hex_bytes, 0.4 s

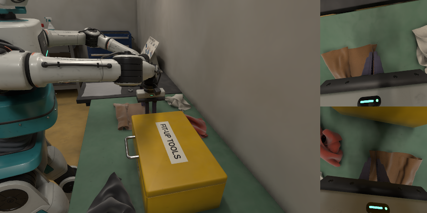R -34 498 797, 1 100 0, -97 1 -24, 19. L -85 498 987, 0 100 0, 97 0 24, 4. Base. Camera 511, 1 46 89, 100 -3 0

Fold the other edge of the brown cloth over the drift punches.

7FA8448007ED7F87FEF728007C0800815800801FFF800800800
